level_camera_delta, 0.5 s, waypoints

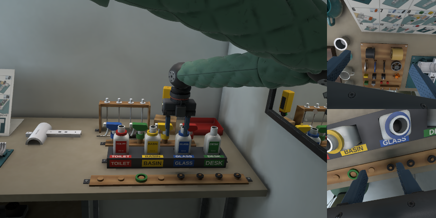R 74 421 894, 0 100 1, 99 0 12, 54. L -959 275 1048, 0 100 0, 100 0 -8, 110. Base. Camera 1383, 2 35 94, 100 -7 0

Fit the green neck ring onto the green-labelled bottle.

R385608423500500500500 L500501501500500500500 B500500500
